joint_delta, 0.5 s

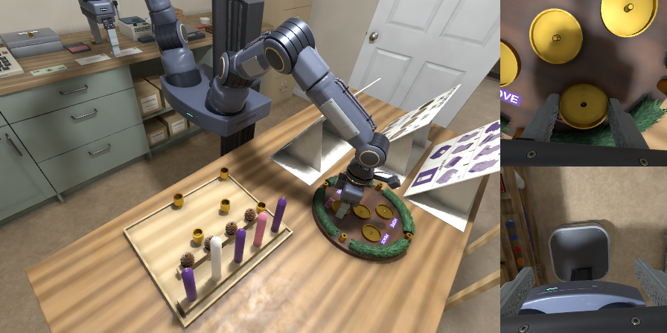R joints -39 16 -3 93 -15 83 40, 373 -57 336, 0 0 -100, 0 -100 0, 110. L joints 61 40 -42 73 31 56 8, 108 725 53, 0 1 -100, 93 36 0, 53. Torso joints 583. Base. Camera 667 812 643, -55 -46 -69, -70 71 9

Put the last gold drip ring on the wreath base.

L503505503500503495498490 B500500500
